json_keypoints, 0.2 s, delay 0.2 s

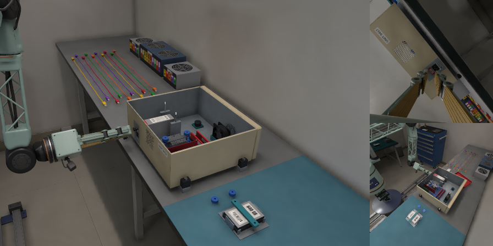R 585 515 880, 100 0 -1, 0 73 -68, 25. Base. Camera 283 -414 1512, 44 73 -52, 87 -49 5
{"arm": {"points": [465.3, 515.4, 880.6, 585.4, 498.8, 895.0, 585.2, 531.5, 864.5]}, "base": [0.0, 0.0, 0.000]}

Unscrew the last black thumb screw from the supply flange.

{"arm": {"points": [465.3, 499.7, 890.8, 585.3, 478.7, 898.9, 585.3, 519.9, 881.4]}}
